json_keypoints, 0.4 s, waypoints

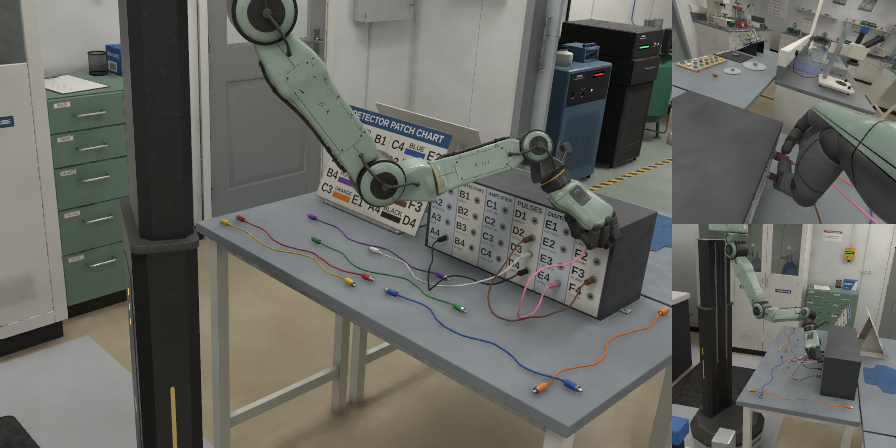R 798 -133 180, 35 14 -93, 36 -93 0, 2, tips 20 41 129, 24 70 133, 8 54 76, -13 51 68. Base. Camera -267 -1410 831, 32 87 -37, 94 -33 4
{"arm": {"points": [755.7, -149.6, 291.1, 793.6, -122.9, 179.9, 801.5, -143.4, 179.8], "thumb": [20.3, 40.8, 128.6], "index": [23.9, 69.8, 133.2], "middle": [8.2, 53.8, 75.7], "ring": [-13.5, 51.4, 67.6]}, "base": [0.0, 0.0, 0.000]}

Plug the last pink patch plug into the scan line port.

{"arm": {"points": [702.5, -93.8, 291.4, 728.2, -53.1, 180.5, 746.9, -76.2, 180.3], "thumb": [21.3, 33.5, 129.0], "index": [23.3, 76.3, 130.9], "middle": [8.2, 52.8, 82.1], "ring": [-13.5, 48.9, 74.1]}}
